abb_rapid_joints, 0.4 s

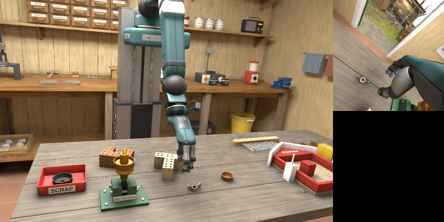R joints 7 80 76 -13 0, 688 -59 101, 0 0 -100, 99 -11 0, 45, tips 15 17 124, 21 77 125, 4 77 126. Torso joints 935. Base. Camera 1269 -359 445, -89 36 -28, 35 93 7
MoveAbsJ [6.7,80.2,76.2,-13.3,-0.4], vmax, fine, tool0;
g_MoveTo 45.4;
Set_thumb [15.3,16.7,124.2];
Set_index [20.9,76.8,125.1];
Set_middle [3.8,77.4,125.7];
Set_torso [935.3];
Set_base [0.0,0.0,0.0];

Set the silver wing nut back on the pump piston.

MoveAbsJ [2.5,88.8,67.3,-13.0,-0.3], vmax, fine, tool0;
g_MoveTo 45.9;
Set_thumb [15.5,16.8,124.3];
Set_middle [3.8,77.5,125.6];
Set_base [-0.1,0.0,0.0];
